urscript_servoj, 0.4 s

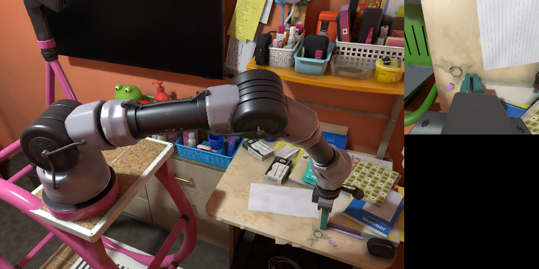R joints -17 74 27 75 -61 44 -124, 808 268 14, 9 0 -100, 4 100 0, 7. Camera 766 -476 838, -37 73 -57, 91 42 -4
servoj([-0.2972, 1.2979, 0.4670, 1.3149, -1.0642, 0.7691, -2.1667])
rq_move(232)

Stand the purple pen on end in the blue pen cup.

servoj([-0.2824, 1.2453, 0.5006, 1.3350, -1.0255, 0.8403, -2.2005])
rq_move(255)
